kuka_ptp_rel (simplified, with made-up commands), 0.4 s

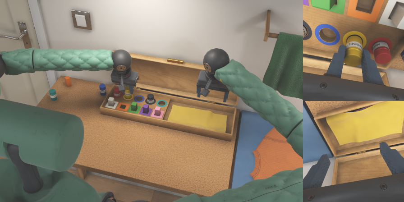R joints 95 61 -84 115 -96 90 -126, 742 -319 1004, 26 0 -97, 0 100 0, 90. L joints 92 34 -96 101 77 -79 69, 834 67 869, 26 0 -97, 0 100 0, 29. Torso joints 552. Base. Camera -289 -382 1882, 71 21 -67, 29 -96 0

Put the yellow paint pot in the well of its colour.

R: PTP_REL {A1 -0.08, A2 0.02, A3 -0.05, A4 0.04, A5 -0.08, A6 -0.09, A7 0.02}
L: PTP_REL {A1 -0.08, A2 -0.07, A3 -0.96, A4 -0.07, A5 -0.29, A6 0.94, A7 0.24}
L: GRIP(25.2)
SET_torso({t1 1.3})
